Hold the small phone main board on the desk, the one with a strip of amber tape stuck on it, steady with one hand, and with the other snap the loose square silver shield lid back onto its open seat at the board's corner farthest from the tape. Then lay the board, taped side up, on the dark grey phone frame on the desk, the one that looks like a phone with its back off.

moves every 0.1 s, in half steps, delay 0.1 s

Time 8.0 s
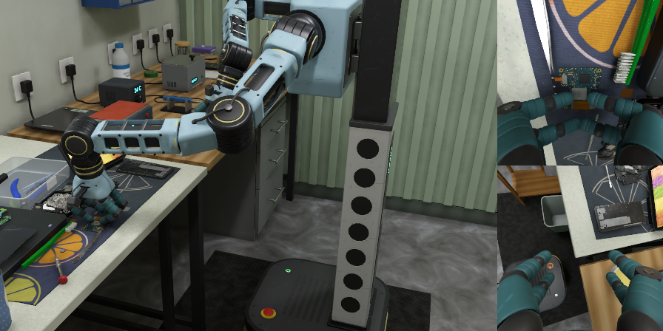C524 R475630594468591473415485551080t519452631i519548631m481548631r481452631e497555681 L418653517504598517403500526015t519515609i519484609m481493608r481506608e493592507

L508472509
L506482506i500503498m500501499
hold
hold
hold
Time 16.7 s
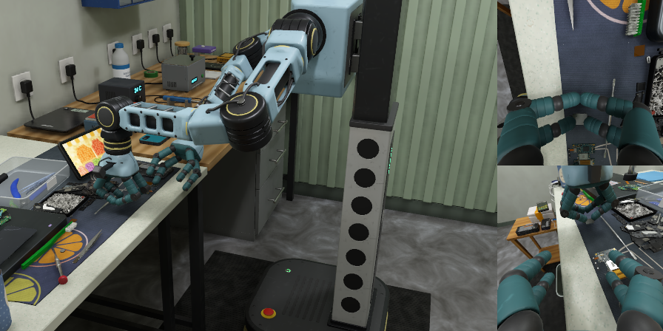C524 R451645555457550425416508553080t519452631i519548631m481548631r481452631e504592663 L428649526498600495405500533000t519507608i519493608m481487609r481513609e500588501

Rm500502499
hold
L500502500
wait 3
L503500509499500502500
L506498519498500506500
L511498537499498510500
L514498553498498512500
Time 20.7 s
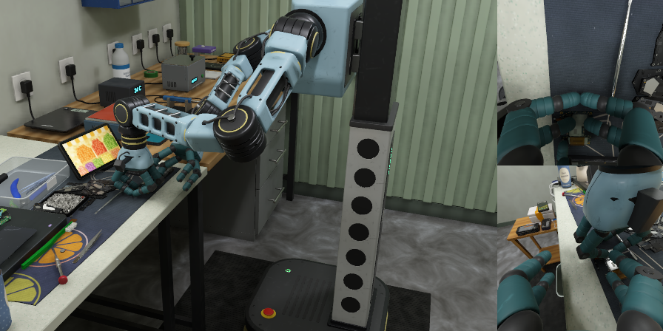C524 R452645555458550424415508553080t519452631i519548631m481548631r481452631e504592662 L432655549498600496404499527000t519507608i519493608m481487608r481513608e497598509

L502500501
Le501506503
L502500501
hold
hold
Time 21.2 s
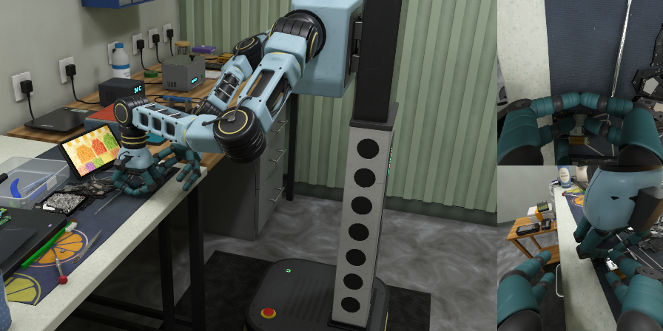C524 R452645555458550424416508553080t519452631i519548631m481548631r481452631e504592663 L432655549498600495404500527000t519507608i519493608m481487609r481513609e497599509

L502500501
Lt500502500i500498500m500502499r500498499
L502498501t500506501i500494501m500499500r500501500
Lt500509501i500492501m500497500r500503500
L500498500
R501502503 L502496501i500496500
R504496508 L502494501
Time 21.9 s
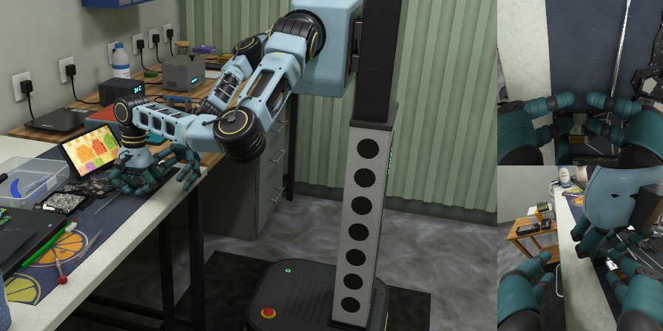C524 R451645555458550425416508553080t519452631i519548631m481548631r481452631e504592663 L432654549498600495404500527015t519516609i519485609m481484609r481515609e497599509

R510488516 L502490501
R519476532m500501500e489484545 L504488506496500501500
R529468552503500499500m500499500e489478566 L509486511491500503500
R543462575509500499500m500499500e488466587 L513488519486502504500
R553460595518500497500 L514492521485502506500
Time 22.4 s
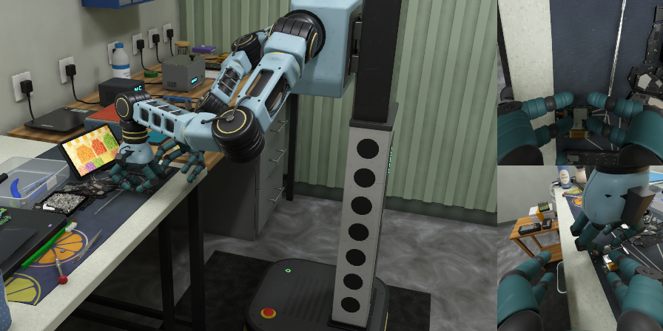C524 R456640564458552426416508554080t519452631i519548631m481548631r481452631e503589674 L433651550497600491404500527016t519516609i519484609m481484609r481516609e496598509

R562462611531500495500 L512496521486502504500
R566464621540500492500e485396585 L510498516489502503500
R568466626549500493500e488378574
R569466630551500492500e496374562 L505500504497500501500
R569466630554502490500e504378552
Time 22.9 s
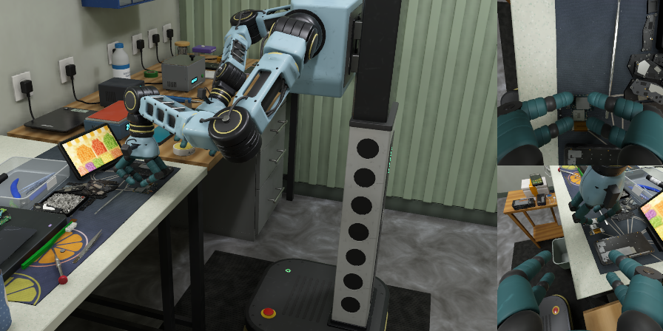C524 R469632590459572443416496555080t519452631i519548631m481548631r481452631e501570693 L435651553495599484404500529016t519516609i519484609m481484609r481516609e495599511

R569468630554502490500e513386542
R564470620552502490500e517398531
R555476607547500492500e519414525
R543482581536500493500
R530488556525500494500
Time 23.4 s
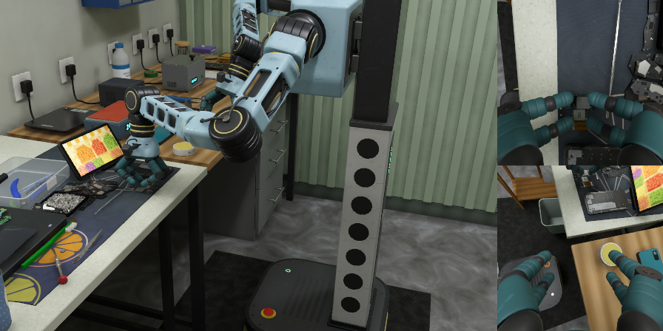C524 R482626615463588471416482552080t519452631i519548631m481548631r481452631e505550702 L435651553495599484404500528016t519516609i519484609m481484609r481516609e495599511

R517494531
hold
R503502505504502499500
hold
hold
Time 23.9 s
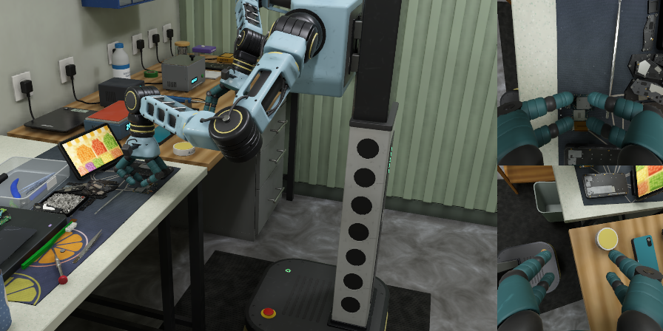C524 R484625618464591478416480551080t519452631i519548631m481548631r481452631e505548702 L435651553495599484404500528016t519516609i519484609m481484609r481516609e495599511

hold
L501506503t500502500i500498500m500498500r500502500
L501512503498498499500
L502516501i500498500
L504518501
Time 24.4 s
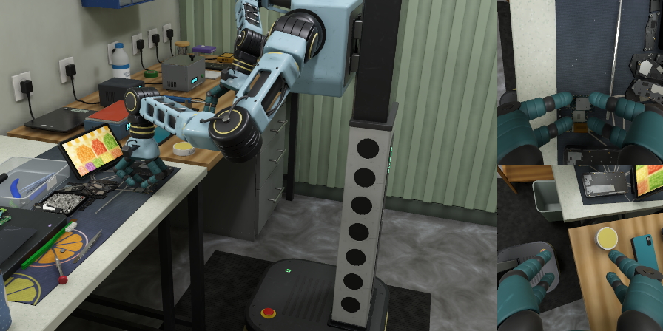C524 R484625619464591478417480551080t519452631i519548631m481548631r481452631e505548702 L435652553495598483404500528019t519518609i519483609m481482609r481517609e495600512

L504518501
L504514501
L502508501
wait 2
Lt500495500i500505500m500504501r500496501
L502504501
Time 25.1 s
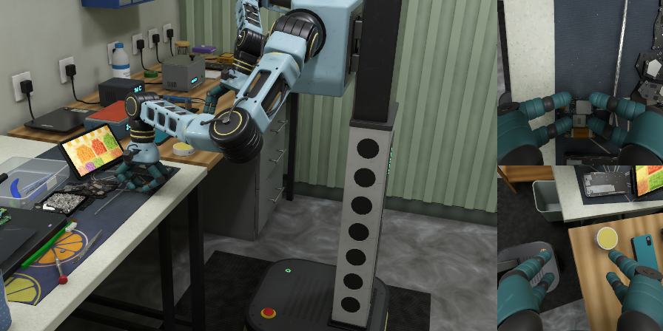C524 R484625619464591478416480551080t519452631i519548631m481548631r481452631e505548702 L435654553495598483404500527020t519518609i519482609m481482609r481517608e495600512

Lt500495500i500505500m500504501r500496501
Lt500495500i500505500m500500501r500500501
Lt500495500i500505500m500500499r500501500
Lt500495500i500505500m500500499
Lt500495500i500505500
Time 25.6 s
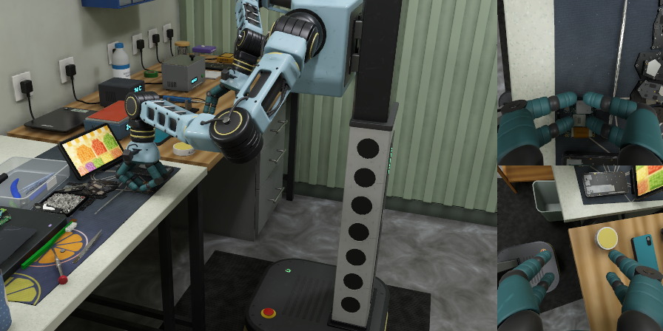C524 R484625619464591478416480551080t519452631i519548631m481548631r481452631e505548702 L435654553495598483404500528003t519509609i519490609m481484609r481516609e495600512

Lt500496500i500505500m500500501
Lt500500498i500501498m500502499r500498499
Lt500500498i500501498
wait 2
L502498501
L502494501
L501482504
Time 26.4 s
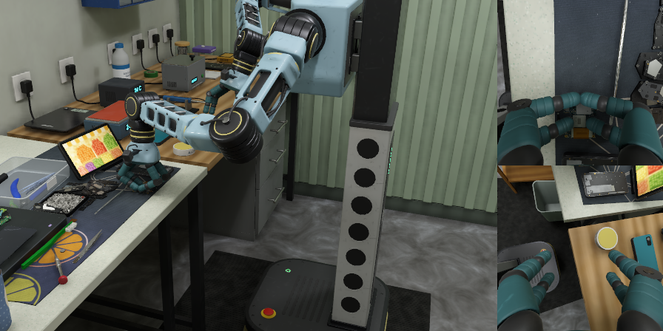C524 R484625618464591478416480551080t519452631i519548631m481548631r481452631e505548702 L435654553495598483404500528000t519507608i519493608m481484608r481516608e495600512

R504500501 L502472507
L501470509
L501474509
L500484506
hold
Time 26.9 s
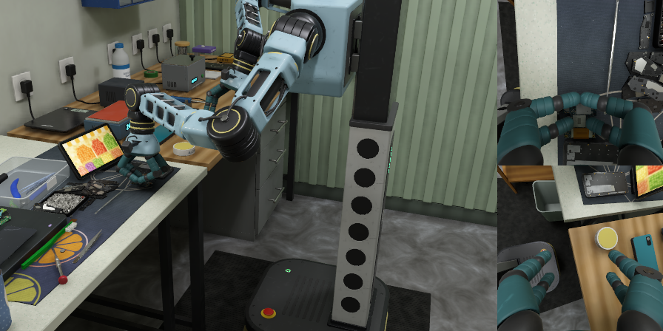C524 R484625619464591478416480551080t519452631i519548631m481548631r481452631e505548702 L435649555495598483404500528000t519507608i519493608m481484608r481516608e493599512

L501498503
hold
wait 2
L500498513499500502500
L497496528501502504500e486502510
L492496556500504506500e470500522
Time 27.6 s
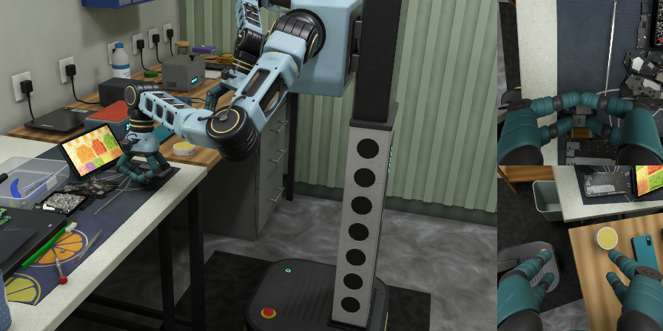C524 R484625618464591478416480551080t519452631i519548631m481548631r481452631e505548702 L434648556495598483404500528000t519507608i519493608m481484608r481516608e492600513

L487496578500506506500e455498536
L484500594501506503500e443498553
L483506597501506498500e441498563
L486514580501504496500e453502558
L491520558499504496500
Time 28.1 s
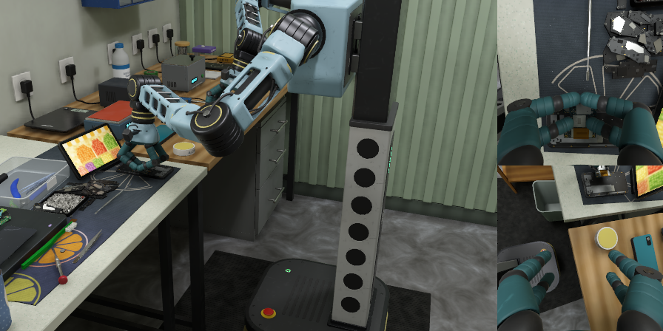C524 R484625619464591478417480551080t519452631i519548631m481548631r481452631e505548702 L431648573493598483405498531000t519507608i519493608m481484608r481516608e481600524

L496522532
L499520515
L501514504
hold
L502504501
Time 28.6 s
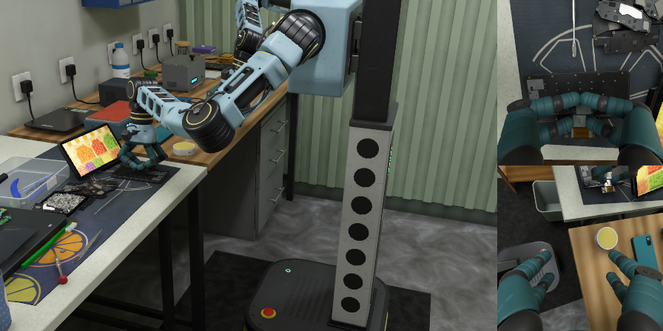C524 R484625618464591478416480551080t519452631i519548631m481548631r481452631e505548702 L430652579494598483405500533000t519507608i519493608m481484608r481516608e480601528

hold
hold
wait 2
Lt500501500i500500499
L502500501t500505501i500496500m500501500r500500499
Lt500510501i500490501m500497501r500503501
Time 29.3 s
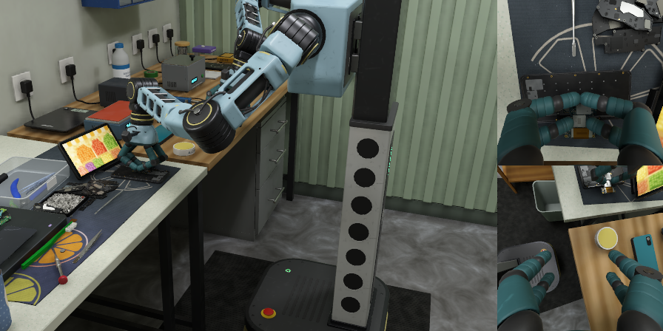C524 R484625619464591478416480551080t519452631i519548631m481548631r481452631e505548702 L430652579494598483406500533000t519508608i519493608m481484608r481516608e480601528

L502498501t500511501i500488501m500496501r500504501
L502496501
L502492501
L504484501
L505474497502500501500e494482487
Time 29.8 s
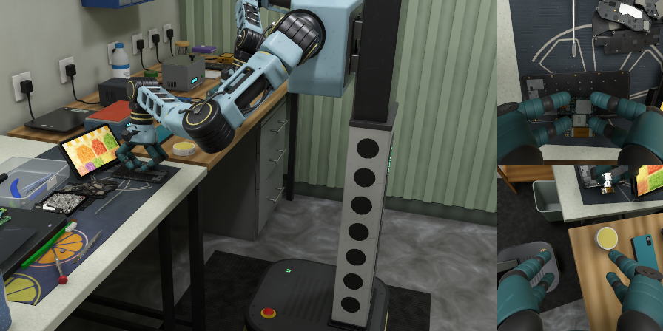C524 R484625619464591478416480551080t519452631i519548631m481548631r481452631e505548702 L430651579494598483405500533023t519519610i519481609m481481609r481519609e480601528

L512458489504500506500e495470469
L518444477505500510500e506462449
L528430465510502516500
L536418455513502519500
L541412446515502524500
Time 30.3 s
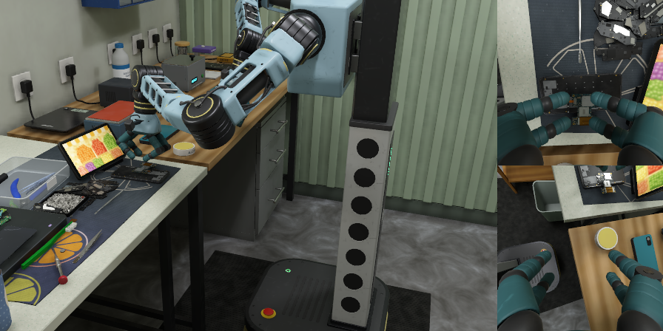C524 R484625619464591478416480551080t519452631i519548631m481548631r481452631e505548702 L433640575487598488406491533023t519519610i519480609m481481609r481519609e483592515

L544408443515502524500
L541414446515502524500
L538424454512504521500
L530442468510504516500
L521460480506502508500
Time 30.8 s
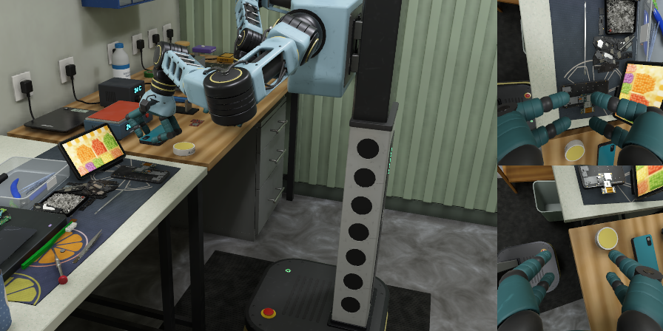C524 R484625618464591478416480551080t519452631i519548631m481548631r481452631e506548702 L440621563468595499410470533023t519519610i519480609m481481609r481519609e496565496

L512480489
L506492496502500501500
hold
hold
hold
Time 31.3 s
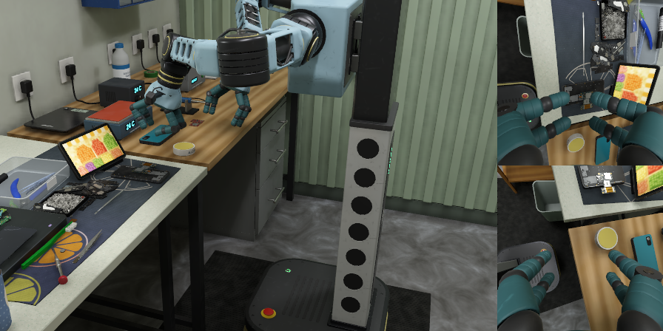C524 R484625619464591478416480551080t519452631i519548631m481548631r481452631e505548702 L442617561466594501411467532023t519519610i519480609m481481609r481519609e498556495

hold
hold
L500508506499500497500
L494518511497500495500
L487534519494498492500
L480548529492498487500
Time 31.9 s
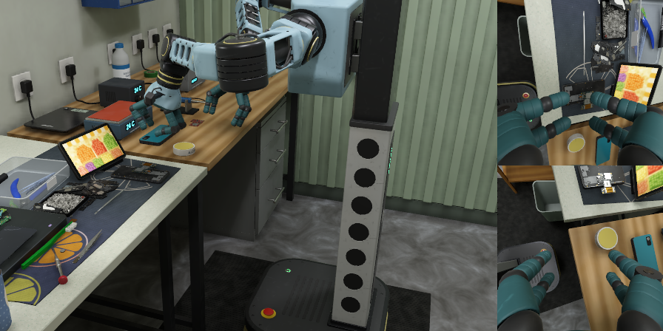C524 R484625619464591478417480551080t519452631i519548631m481548631r481452631e505548702 L441619562468595500411470533023t519519610i519480609m481481609r481519609e496565496

L474562540489498484500
L469572549488498479500
L468578553486498479500
L469578555484498478500
L470574551485498480500
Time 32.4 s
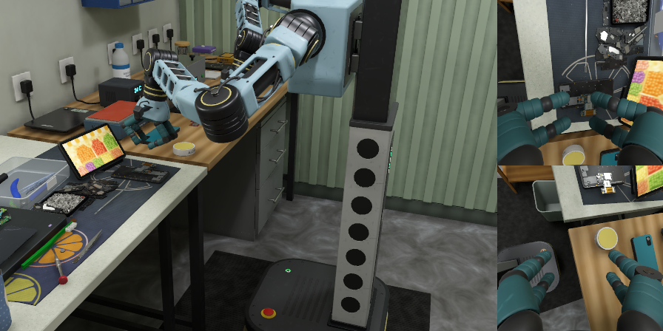C524 R484625619464591478417480551080t519452631i519548631m481548631r481452631e505548702 L435634571483598492407486533023t519519610i519480609m481481609r481519609e484592514

L475570544487500483500
L481558534491500489500
L486546523494500494500
L494532513
L497520508
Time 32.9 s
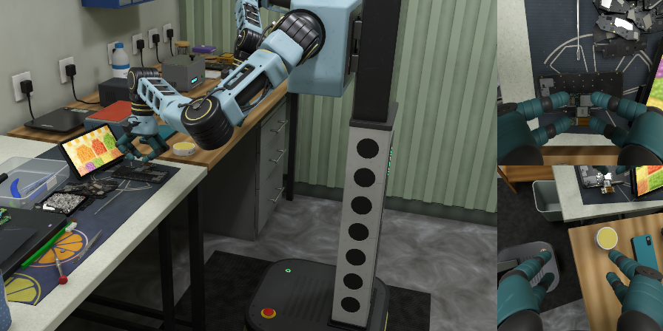C524 R484625619464591478417480551080t519452631i519548631m481548631r481452631e505548702 L430647579494599484406500533023t519519610i519480609m481481609r481519609e479599526

L501510503500500500500
hold
hold
hold
L500506500t500498499i500502499m500502499r500498499
L500512500499498502500t500497498i500505498m500505498r500495498
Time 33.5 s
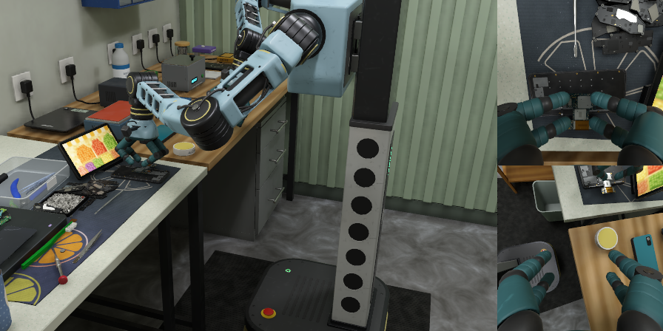C524 R484625619464591478416480551080t519452631i519548631m481548631r481452631e505548702 L430649579495599484406500533023t519519609i519480609m481481609r481519609e479599527

L500518500t500499499i500502499m500502499r500498499
L500520500t500500501i500500501m500500501r500500501
L500516500t500501501i500499501
L502512501m500499501r500501501
L502508501
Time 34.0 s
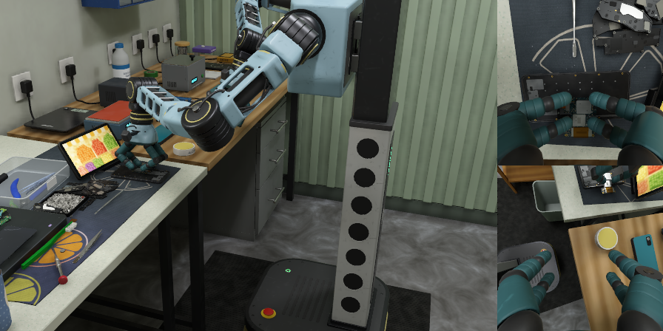C524 R484625619464591478416480551080t519452631i519548631m481548631r481452631e505548702 L430652579494598484405500532020t519518609i519482609m481483609r481517609e479600527

hold
hold
Lt500495500i500505500m500504500r500495500
hold
Lt500495500i500505500m500504501
Lt500495500i500505500m500500501r500501500
